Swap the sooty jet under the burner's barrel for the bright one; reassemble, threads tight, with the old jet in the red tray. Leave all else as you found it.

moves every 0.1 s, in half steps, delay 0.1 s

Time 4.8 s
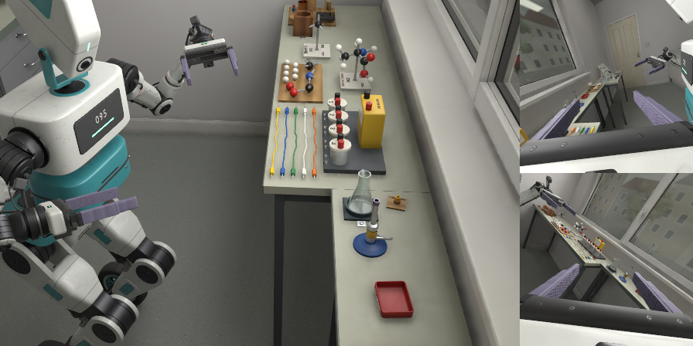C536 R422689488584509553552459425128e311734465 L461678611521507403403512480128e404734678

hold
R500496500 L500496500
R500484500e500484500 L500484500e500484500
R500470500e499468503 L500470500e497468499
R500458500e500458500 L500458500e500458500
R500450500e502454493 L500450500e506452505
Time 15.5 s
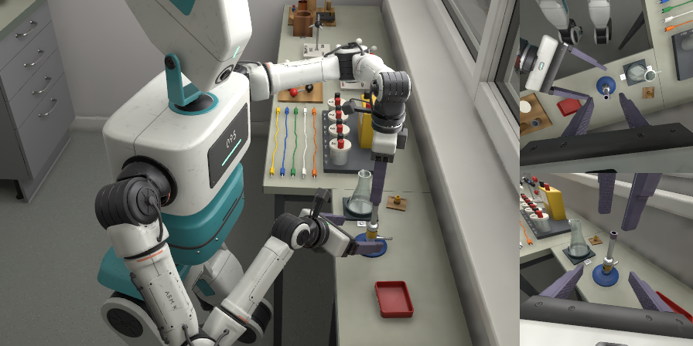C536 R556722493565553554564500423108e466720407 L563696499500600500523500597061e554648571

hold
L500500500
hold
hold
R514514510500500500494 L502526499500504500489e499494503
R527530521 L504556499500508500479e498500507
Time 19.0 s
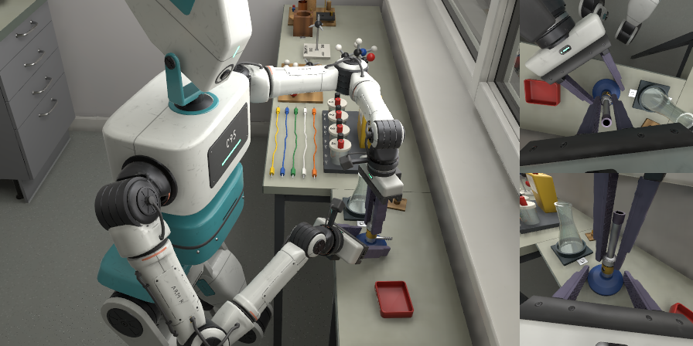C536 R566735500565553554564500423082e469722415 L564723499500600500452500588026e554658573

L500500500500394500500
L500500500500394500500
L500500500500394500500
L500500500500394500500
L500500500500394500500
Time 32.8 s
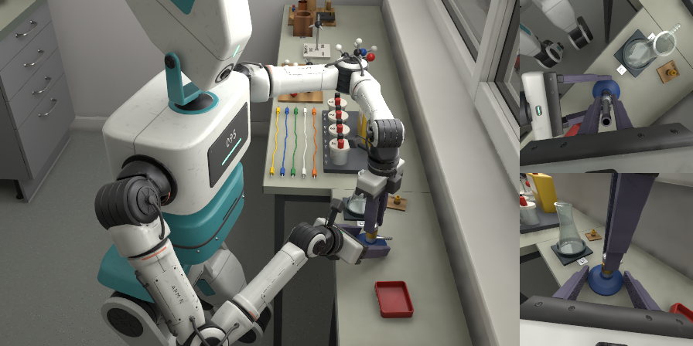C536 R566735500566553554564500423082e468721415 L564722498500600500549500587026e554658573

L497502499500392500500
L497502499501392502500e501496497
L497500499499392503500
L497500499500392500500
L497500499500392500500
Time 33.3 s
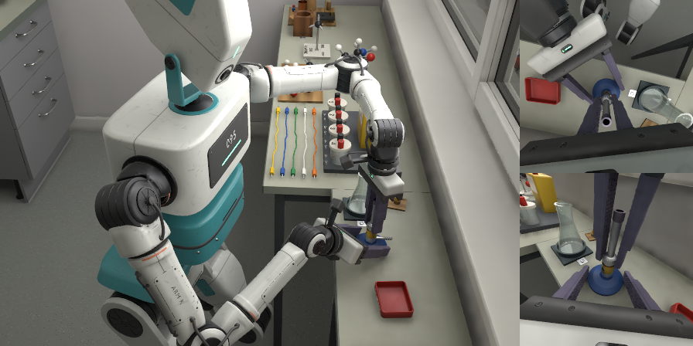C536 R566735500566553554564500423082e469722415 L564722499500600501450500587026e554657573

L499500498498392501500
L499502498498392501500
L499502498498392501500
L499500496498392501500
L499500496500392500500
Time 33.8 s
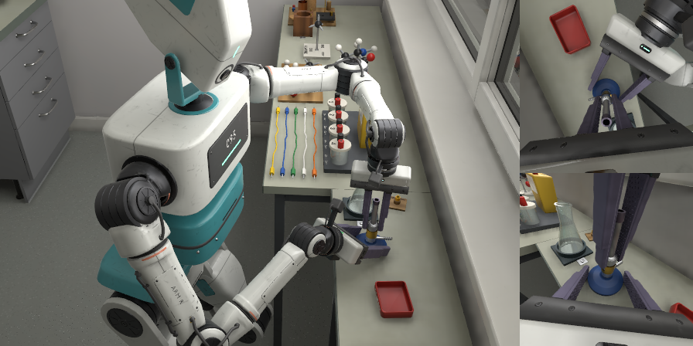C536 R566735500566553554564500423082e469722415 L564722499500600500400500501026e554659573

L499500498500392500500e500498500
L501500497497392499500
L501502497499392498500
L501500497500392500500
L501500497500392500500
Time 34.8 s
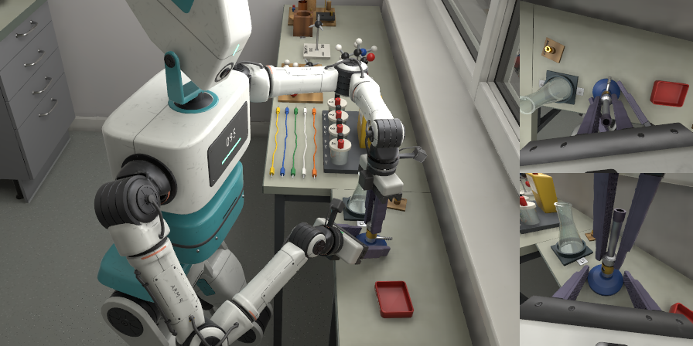C536 R566735500566553554564500423082e468721415 L564722498500600500538500408026e554659573

L502500499500392500500
L502500499500392500500e501496502
L500500500500398500510
L500500500500436500509
L500500500500476500500
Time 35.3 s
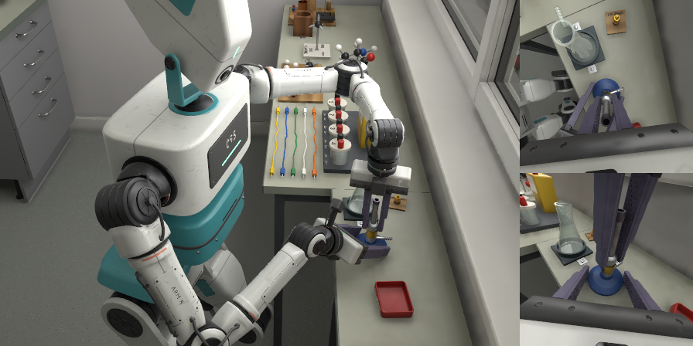C536 R566735500566553554564500423082e469722415 L564722498500600500598500482026e554660573

L500502500500494500500
hold
hold
hold
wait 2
L500500500500546500500
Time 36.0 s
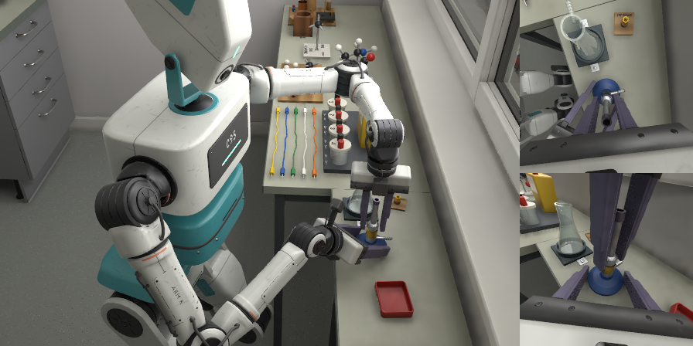C536 R566735500566553554564500423082e469722415 L564722498500600500599500484035e554660573

L500500500500592500500
L500500500500608500500
L502500499500608500500
L502500499500608500500
L500500500500608500500
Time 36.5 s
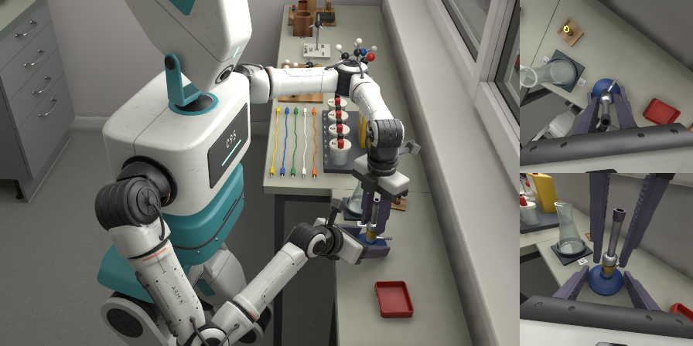C536 R566735500566553554564500423082e469722415 L564722498500600500543500410035e554660572

L500500500500608500500
L500500500500608500500
L500500500500608500500e500494500
L500500500500610500500
L500500500500610500500
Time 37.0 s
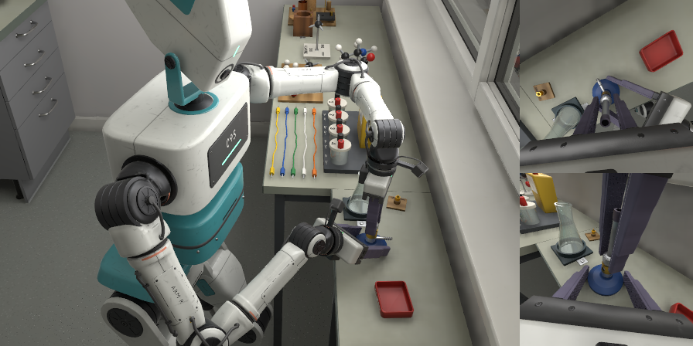C536 R566735500566553554564500423082e469721415 L564722498500600500443500418035e554659572

L501502502500608500500
L501500502500608500500
L500500500501608502500
L500500500501608502500
L502500499500608500500e501490502
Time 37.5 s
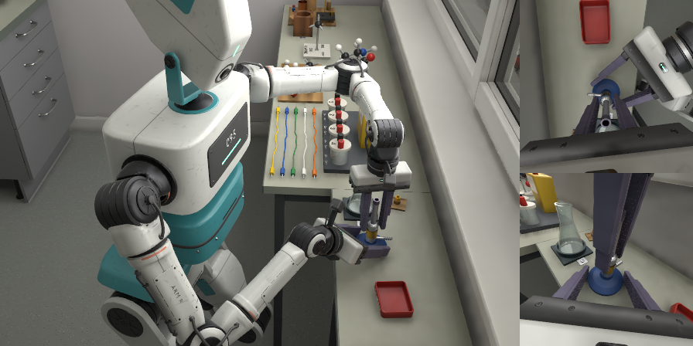C536 R566735500566553554564500423082e469721415 L564722498500600500400500507035e554659572

L502500499500608500500
L500500500500608500500
L500500500498608501500
L500502500500608500500
L500502500500608500500
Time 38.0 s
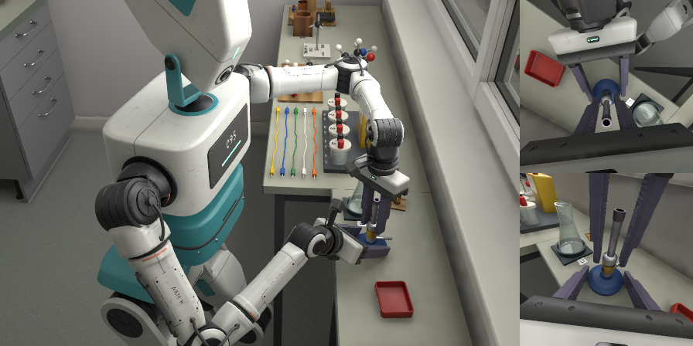C536 R566735500566553554564500423082e469722415 L564722498500600500455500589035e554658573

L500500500500608500500
L500500500500608500500
L500500500500608500500
L502500499500608500500e501494496
L502500499502608499500
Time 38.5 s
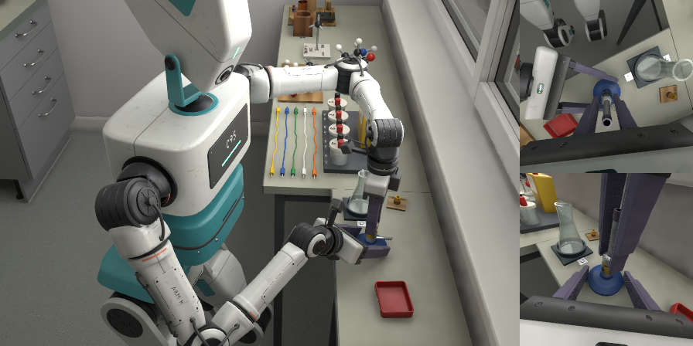C536 R566735500566553554564500423082e469721415 L564722498500600500554500584035e554658573

L500500500502610499500
L501502502500602500500
L500500500500562500500
L500500500500520500500
hold
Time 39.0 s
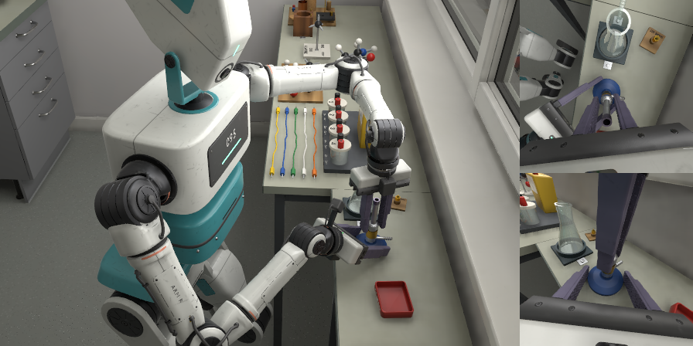C536 R566735500566552554564500423082e468721415 L564722498500600500596500529035e554657573

L500500500500500500465
L500500500
hold
hold
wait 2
L500500500500492500500
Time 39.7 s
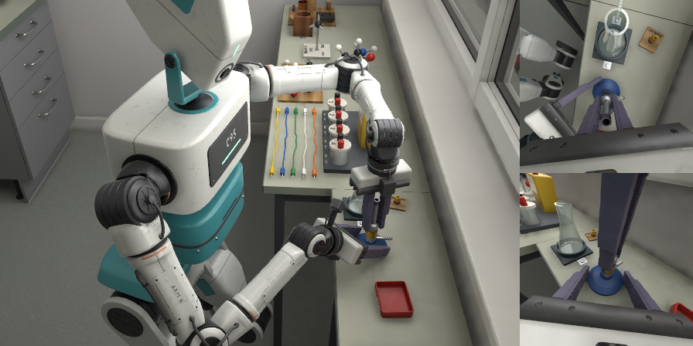C536 R566735500566553554564500423082e468721415 L564722498500600500596500529026e554657573

L500500500500454500500
L500500500500414500500
L500500500500396500500e500498500
L500500500500392500500
L497500499500392500500
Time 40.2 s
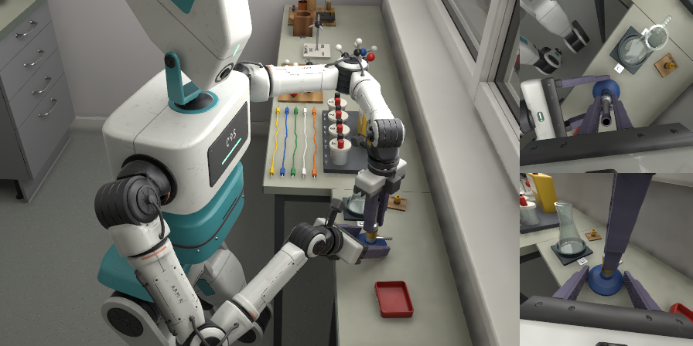C536 R566735500566553554564500423082e468721415 L564722498500600500558500581026e554657573

L497500499500392500500
L497500499500394500500
L497500499500394500500e501494502
L497500499500392500500
L499500498498392501500
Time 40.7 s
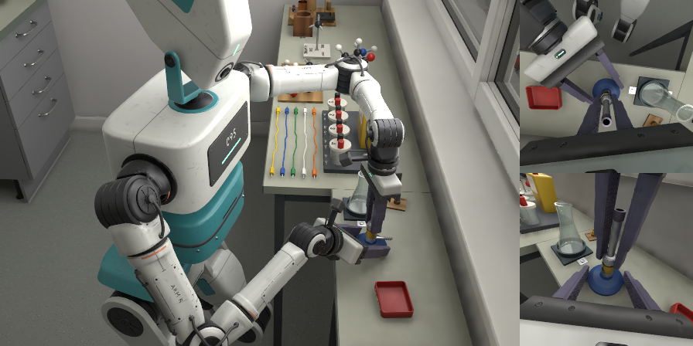C536 R566735500566553554564500423082e469722415 L564722499500600500460500592026e554657573

L499500498498392501500
L499500498498392501500
L499500496500394500500
L499500496500394500500
L499500496497392499500
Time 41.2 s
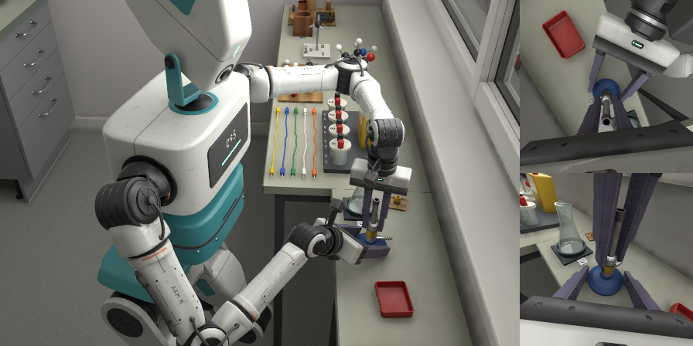C536 R566735500566553554564500423082e469722415 L564722499500600501401500513026e554658572

L499500498497392499500
L499500498500392500500e500498500
L501500497500392500500
L501500497499392498500
L501500497499392498500
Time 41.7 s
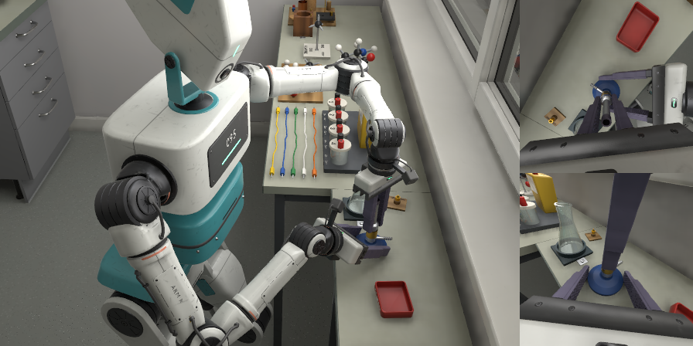C536 R566735500566553554564500423082e468721415 L564722499500600500439500421026e554659573

L501500497500394500500
L501500497500394500500
L501500497499392498500e500498500
L501500497499392498500
L502500499500392500500
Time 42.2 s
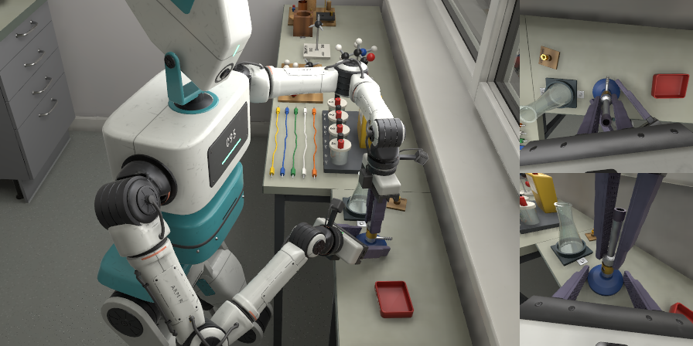C536 R566735500566553554564500423082e468721415 L564722498500600500536500407026e554659573

L502500499500392500500
L500500500500392500500e501496502
L500500500500400500510
L500500500500436500509
L500500500500474500500
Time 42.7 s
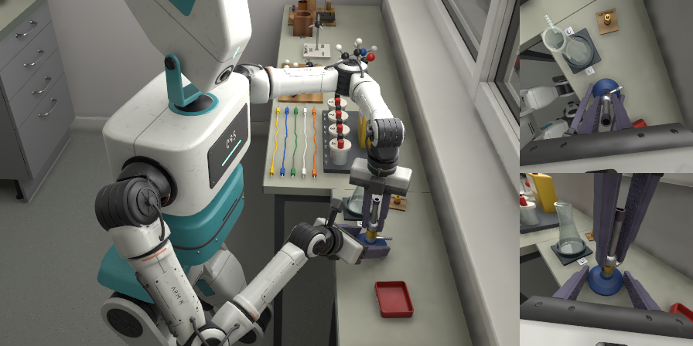C536 R566735500566553554564500423082e469722415 L564722498500600500597500477026e554660573

hold
hold
hold
hold
L500502500500546500500
L500504500500592500500
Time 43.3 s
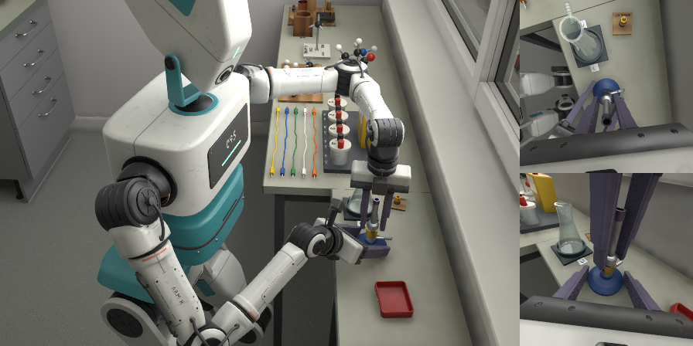C536 R566735500566553554564500423082e469722415 L564722498500600500597500477035e554660573

L500504500500608500500
L502504499500608500500
L502504499500608500500
L500504500500608500500
L500504500500608500500
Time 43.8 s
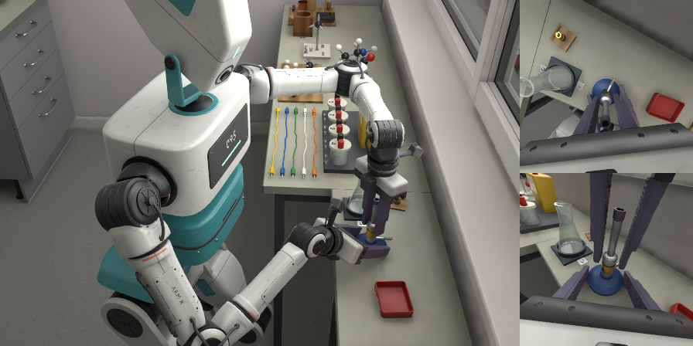C536 R566735500566553554564500423082e469722415 L564723498500600500531500405035e554660572

L500504500500608500500e499494504
L500504500500608500500
L501504502500608500500
L500504500500608500500
L500504500500608500500
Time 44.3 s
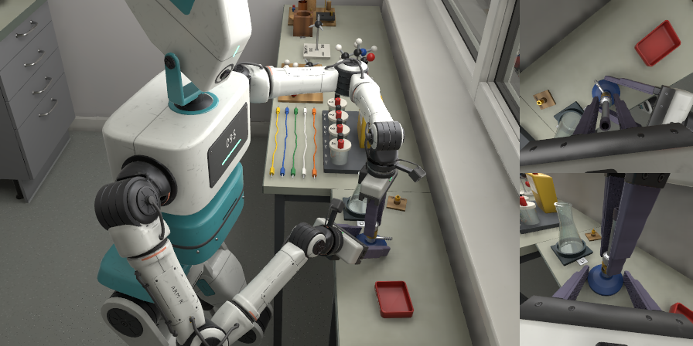C536 R566735500566553554564500423082e469722415 L564724498500600500434500425035e554659573

L500504500501608502500
L500504500501608502500
L500504500498608501500
L500504500498608501500e500494500
L502502499500608500500
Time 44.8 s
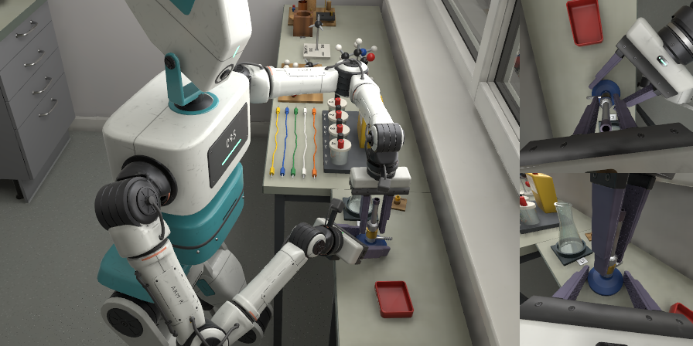C536 R566735500566553554564500423082e469721415 L564725498500600500402500519035e554659573

L502502499500608500500
L500504500500608500500
L500504500500608500500
L500504500500608500500
L500504500500608500500
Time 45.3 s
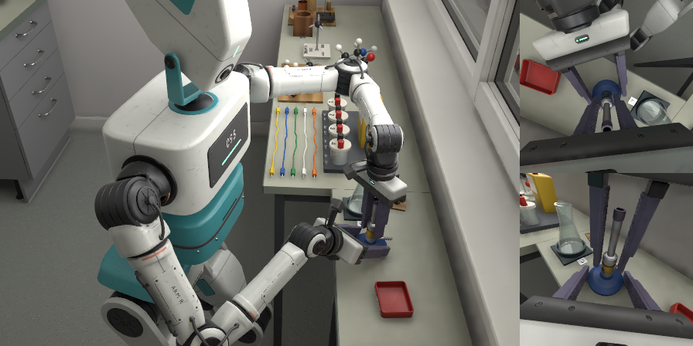C536 R566735500566553554564500423082e469721415 L564726498500600500466500594035e554659573

L500504500500608500500
L500504500500608500500e500494500
L500504500500608500500
L503502501500608500500
L501504502500606500500
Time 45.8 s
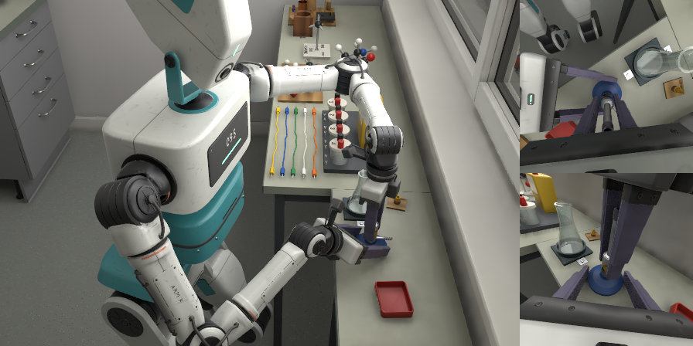C536 R566735500566552554564500423082e468721415 L564726498500600500564500577035e554658573

L500504500500600500500
L500502500500562500500
L500500500500520500500
hold
L500500500500500500465
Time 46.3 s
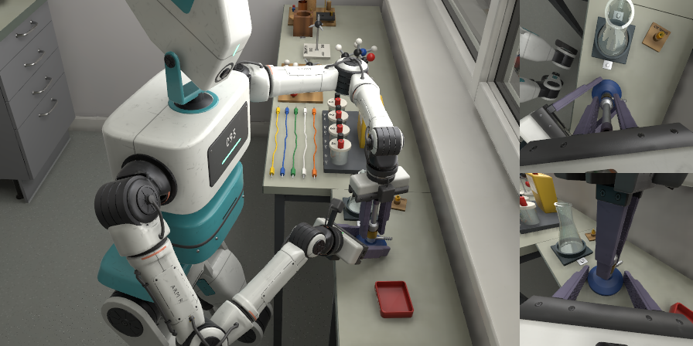C536 R566735500566552554564500423082e468721415 L564727498500600500596500529035e554659573

hold
hold
hold
hold
hold
L499500498500494500500
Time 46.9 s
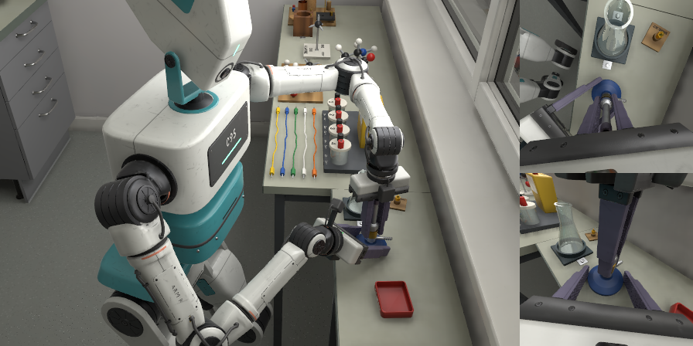C536 R566735500566553554564500423082e468721415 L564727498500600500596500529026e554659573

L500500500500456500500
L500500500500416500500
L499500498500400500500e501496497
L499500498500398500500
L497500499500398500500
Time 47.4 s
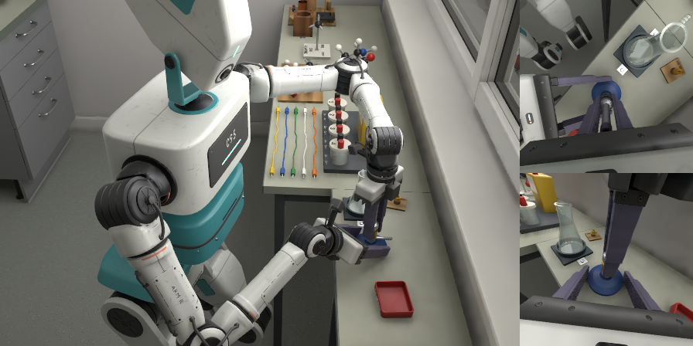C536 R566735500566553554564500423082e469722415 L564727498500600500552500585026e554658573

L497500499500396500500
L497500499500396500500
L497500499500398500500
L497500499500398500500
L499500498500398500500
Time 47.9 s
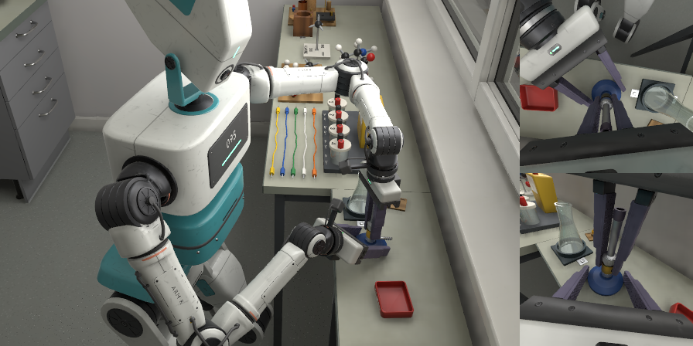C536 R566735500566553554564500423082e469722415 L564727499500600500457500591026e554660573

L499500496500398500500
L499500496500396500500e501500496
L499500496500396500500
L499500496498398501500
L499500496498398501500
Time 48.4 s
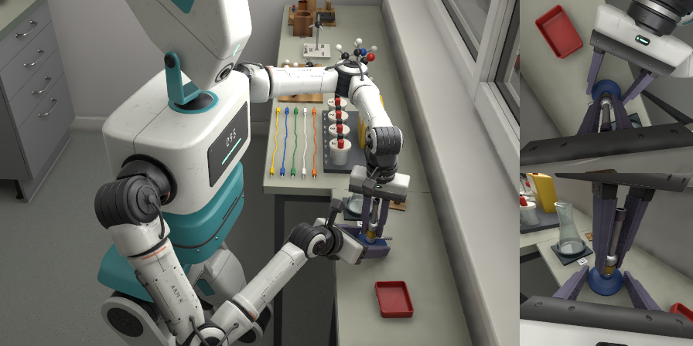C536 R566735500566553554564500423082e468721415 L564727499500600500401500514026e554661573

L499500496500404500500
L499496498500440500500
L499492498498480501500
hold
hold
